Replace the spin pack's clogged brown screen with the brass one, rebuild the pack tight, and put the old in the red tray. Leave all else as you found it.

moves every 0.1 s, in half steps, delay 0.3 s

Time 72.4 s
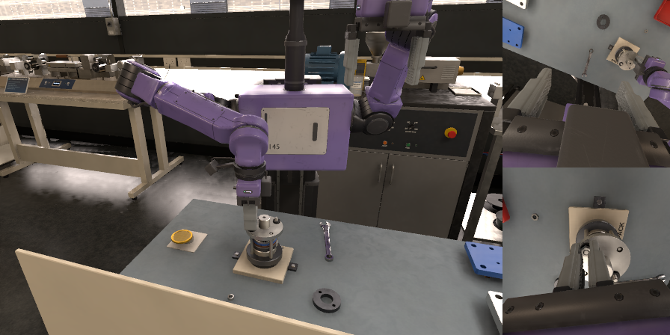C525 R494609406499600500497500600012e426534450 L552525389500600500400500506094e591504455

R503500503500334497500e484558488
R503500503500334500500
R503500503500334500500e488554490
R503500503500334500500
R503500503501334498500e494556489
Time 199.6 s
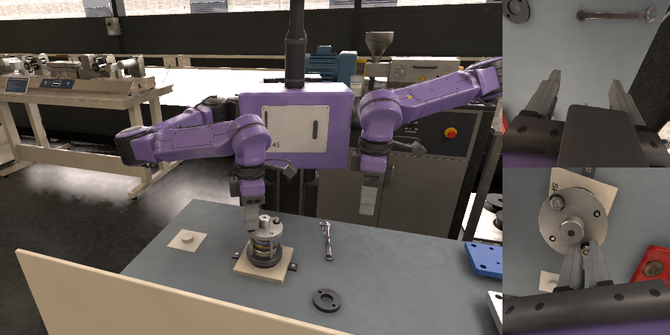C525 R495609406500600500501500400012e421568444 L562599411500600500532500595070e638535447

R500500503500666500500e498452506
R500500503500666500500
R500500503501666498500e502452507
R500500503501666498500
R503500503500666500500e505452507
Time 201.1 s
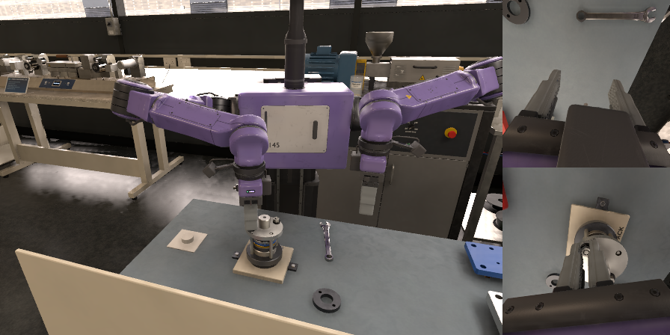C525 R494609406500600500507500600012e423541448 L562599412500600500532500595070e638535447

R502500501501668498500
R502500501500666500500e537442516
R502500501500666500500
R502500501500664500500e547440519
R502500501500666500500e551440520
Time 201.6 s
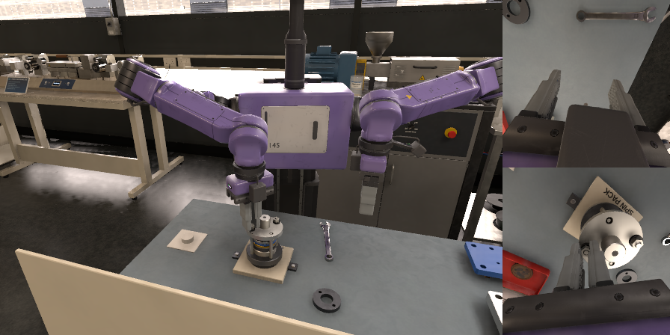C525 R494609406500600500593500537012e427530451 L562599412500600500532500595070e638535447

R502500501500666500500
R502500501500666500500e563440525
R502500501500638500500
R500500500500590500500
R500500500500544500500
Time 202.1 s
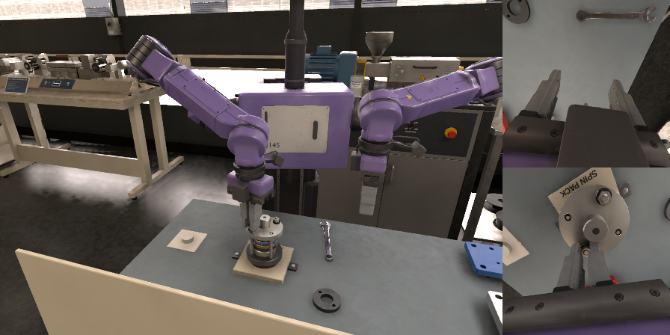C525 R495609406500600500574500432012e436518455 L562599411500600500532500595070e638535447

hold
hold
hold
R502500501500500500510
R502500501500500500507
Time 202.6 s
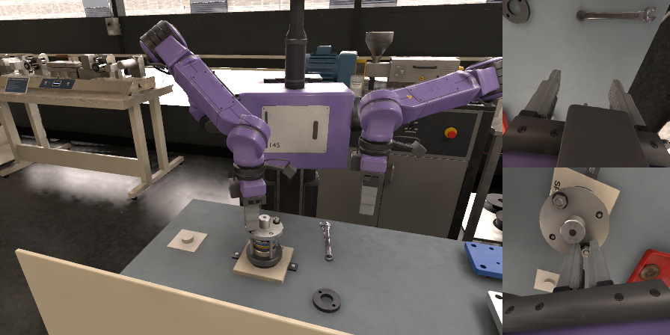C525 R495609406500600500520500402012e444512458 L562599412500600500532500595070e638535447

hold
R500490500500468500500
R500474500500420500500e460524494
R500468500500374500500e441540489
R500470500500350500500e435552483
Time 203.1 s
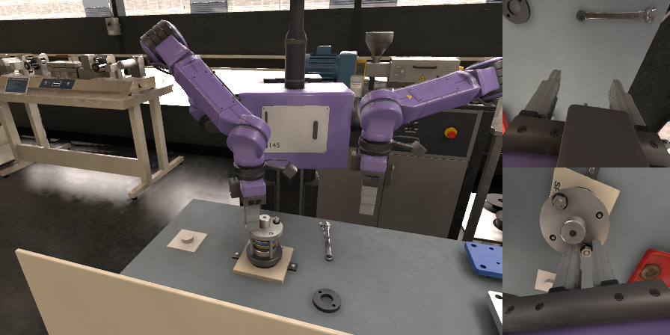C525 R495609407500600500520500402019e444512458 L562599412500600500532500595070e638535447

R497480500500344500500e442556479
R498490499500342500500e449560477
R498496499500342500500e456560478
R500500500500340500500
R500500500500340500500e466560478
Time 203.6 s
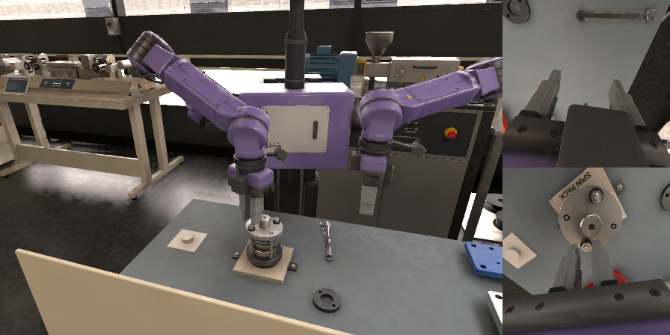C525 R495604407500600500581500441019e434518456 L562599412500600500532500595070e638535447

R500500500500340500500
R500500500500340500500e473558479
R498500499500342500500
R500500500500342500500e479556484
R500500500500340500500
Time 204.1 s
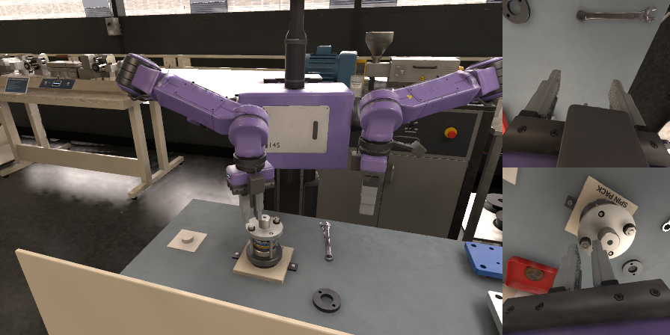C525 R495604407500600500590500544019e427530452 L562599412500600500532500595070e638535447

R500500500500340500500e483556486
R500500500500340500500
R500500500500340500500e488554487
R500500500500340500500
R500500500498340499500e491554489
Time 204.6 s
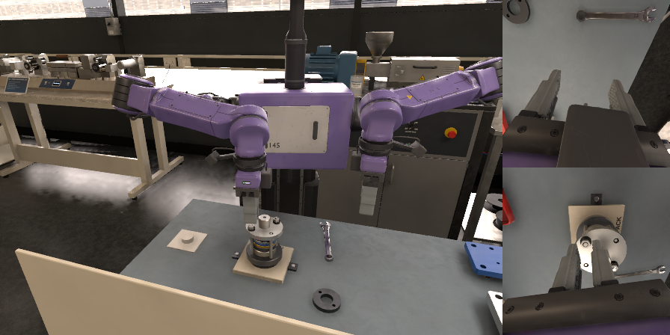C525 R495604406500600500504500600019e423541449 L562599412500600500532500595070e638535447

R500500500498340499500
R500500500500342500500e496552489
R499500502500342500500
R500502500500340500500e502554489
R500502500500340500500
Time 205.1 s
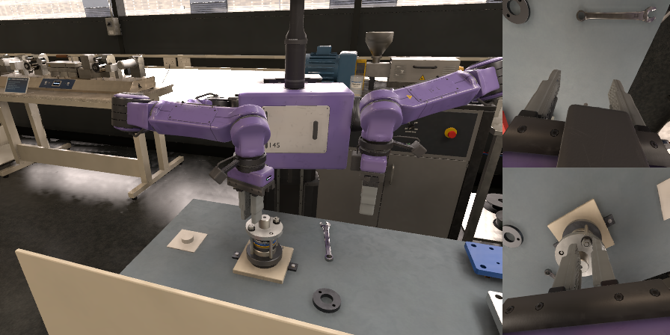C525 R495604406500600500409500540019e421552446 L562599411500600500532500595070e638535447

R500500500500340500500e502554491
R500500500500340500500
R502502501500340500500
R502508501500340500500e508562494
R500518500500356500500
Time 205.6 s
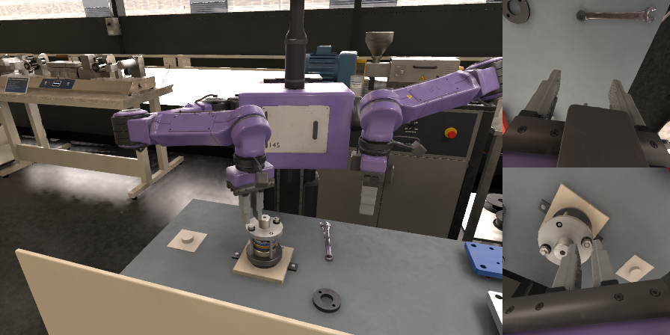C525 R495604406500600500415500447019e421560444 L562599411500600500532500595070e638535447

R500532500500382500500
R498534499500420500500
R500526500500456500500
hold
hold
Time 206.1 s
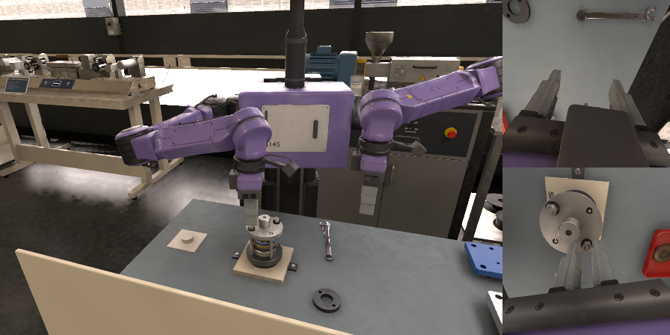C525 R495606406500600500501500400019e422572443 L562599411500600500532500595070e638534447

hold
hold
R499500502500500500481
hold
hold
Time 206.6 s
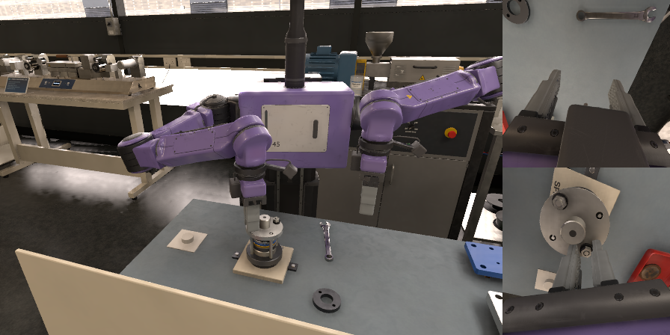C525 R495609406500600500520500402019e423576444 L562599412500600500532500595070e638534447

hold
R499498502500512500500
R500498500500554500500
R500498500500604500500e490470502
R499500502500642500500
R500500503500658500500
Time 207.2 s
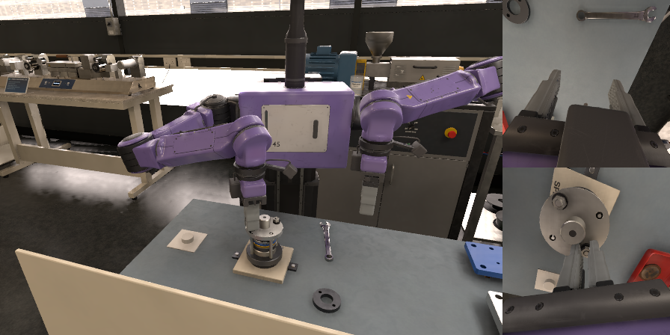C525 R495609406500600500519500402012e423576444 L563599411500600500532500595070e638534447

R500500503500664500500e489450506
R500500503500666500500
R500500503500666500500e496454505
R500500503500666500500
R500500503501666498500
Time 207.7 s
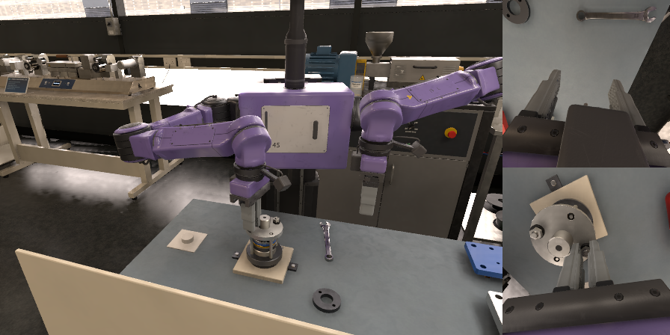C525 R495609406500600500439500420012e421568444 L562599411500600500532500595070e638535447

R502500504501666498500e499452507
R502500504501666498500
R502500504503666500500e505454507
R502498504503666500500
R503498503503666500500e506450508
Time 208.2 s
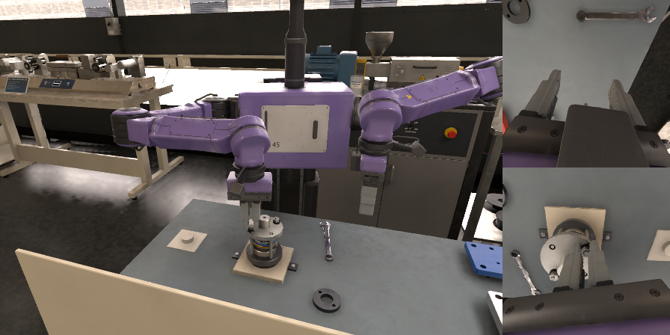C525 R494609406500600499402500520012e420558445 L562599411500600500532500595070e638535447

R503498503500666500500
R503500503500666500500e512452508
R503500503500666500500
R504500501501666498500e515450510
R504500501501666498500e518448510
